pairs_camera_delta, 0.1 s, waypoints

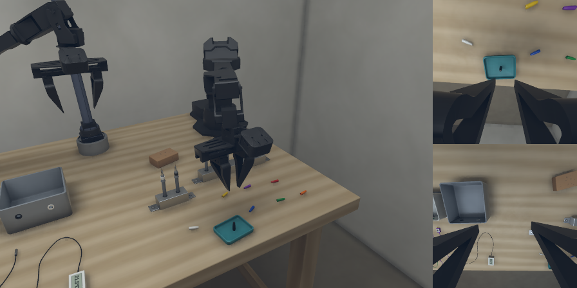R -321 -89 718, -1 89 45, 87 -22 45, 66. L 37 86 657, 9 94 34, 87 -24 43, 24. Camera 487, -3 -89 -45

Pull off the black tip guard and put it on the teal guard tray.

done
